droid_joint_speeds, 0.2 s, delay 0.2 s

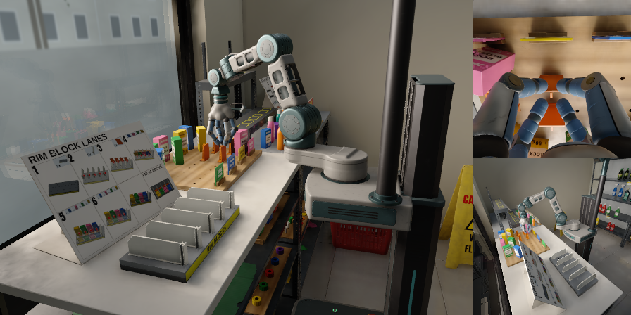R joints 16 6 16 103 0 61 -66, 565 -189 981, 0 0 -100, 73 68 0, 26, tips 0 -22 158, 23 0 157, 0 23 157, -23 0 157. Torso joints 595. Base. Camera 5 1202 1395, 32 -89 -31, -94 -33 -4

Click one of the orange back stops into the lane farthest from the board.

[0.00, 0.01, 0.10, 0.10, -0.02, -0.20, 0.03, 0.84, 0.000, 0.000, 0.000, 0.000, 0.000, 0.000, 0.000, 0.000, 0.000, 0.000, 0.000, 0.000, 0.000, 0.000, 0.000, 0.00]
